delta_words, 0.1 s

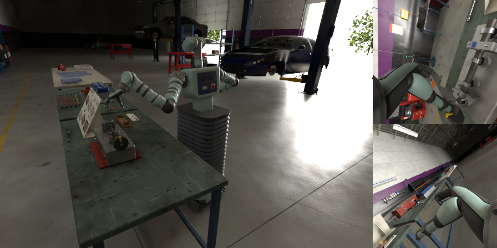R 57 516 2125, -85 5 -52, -53 -9 84, 81, tips 13 -10 103, 18 89 104, 3 90 105. L -406 383 1126, 15 88 -44, 93 3 37, 73, tips 12 6 104, 18 -79 105, 3 -80 105. Base. Camera 666, 1 38 92, 100 -2 0

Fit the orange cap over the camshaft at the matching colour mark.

R right 0 tipaway 0 L right 6 down 42 near 39 ccw 7 tipright 1 close 15t500482503i500516501m500508499 B500500500
